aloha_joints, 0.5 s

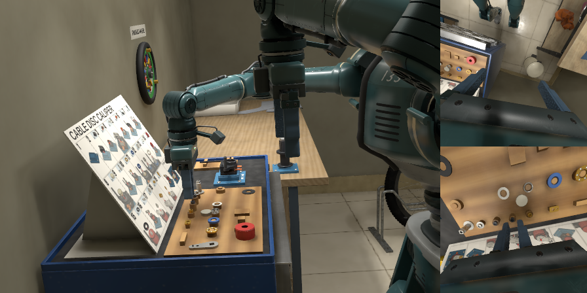R joints 88 37 -90 87 89 -89 55, 516 -182 56, 0 0 -100, 8 100 0, 17. L joints 132 51 -98 120 -55 98 -110, 326 183 263, 0 0 -100, 0 100 0, 110. Torso joints 465. Base. Camera 419 954 466, 1 -97 -26, -100 1 -8
[2.301, 0.883, -1.715, 2.100, -0.960, 1.706, -1.916, 1.00, 1.542, 0.645, -1.578, 1.519, 1.553, -1.548, 0.952, 0.16, 0.465, 0.000, 0.000, 0.000]

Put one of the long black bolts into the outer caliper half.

[2.301, 0.883, -1.715, 2.100, -0.960, 1.706, -1.916, 1.00, 1.528, 0.649, -1.582, 1.524, 1.541, -1.533, 0.953, 0.16, 0.465, 0.000, 0.000, 0.000]
